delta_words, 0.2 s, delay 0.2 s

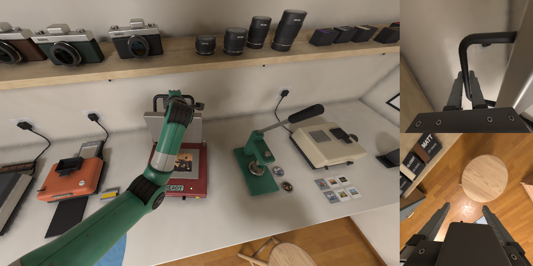R 425 801 -150, 0 100 0, 81 0 -59, 80. L -113 348 472, -23 40 89, -2 91 -42, 14. Base. Head 36 52. Camera 1541, 0 79 62, 100 0 0

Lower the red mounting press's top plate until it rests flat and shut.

R right 1 near 1 L left 1 down 1 near 107 tipaway 5 ccw 1 tipright 1 close 14 B500500500 E499500
